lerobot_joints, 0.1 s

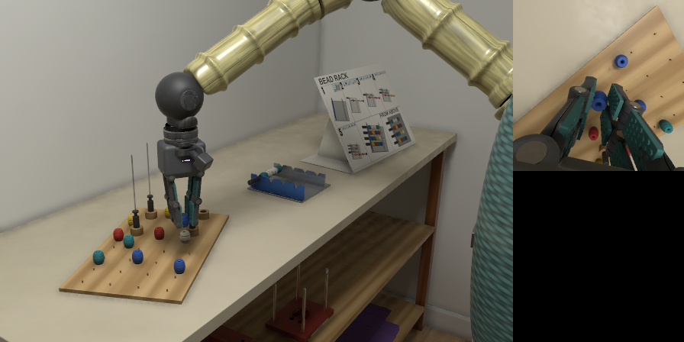R joints 127 7 51 95 -49 -60 99, 715 119 105, 0 1 -100, 58 81 1, 18. Torso joints 558. Base. Camera 97 914 541, 47 -82 -33, -87 -50 1
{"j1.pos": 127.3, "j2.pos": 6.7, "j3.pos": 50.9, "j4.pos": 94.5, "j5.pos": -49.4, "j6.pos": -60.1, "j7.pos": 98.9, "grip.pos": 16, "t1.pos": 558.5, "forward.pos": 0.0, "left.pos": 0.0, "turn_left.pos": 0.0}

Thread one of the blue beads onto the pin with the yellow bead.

{"j1.pos": 130.1, "j2.pos": 8.4, "j3.pos": 51.7, "j4.pos": 93.5, "j5.pos": -47.0, "j6.pos": -63.7, "j7.pos": 99.5, "grip.pos": 0, "t1.pos": 558.4, "forward.pos": 0.1, "left.pos": 0.0, "turn_left.pos": 0.0}
